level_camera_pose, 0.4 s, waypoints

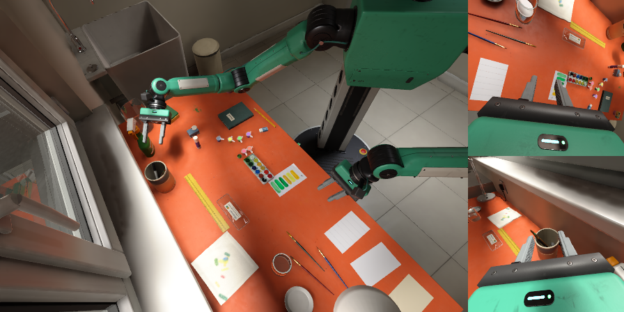R -376 740 532, -11 39 -91, -99 -14 6, 50. L 239 765 308, -53 85 -5, -61 -34 72, 38. Camera 970, -7 85 52, 100 8 0
R406685383489539409401486506050 L560691327447585495439466572038

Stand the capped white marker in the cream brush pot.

done
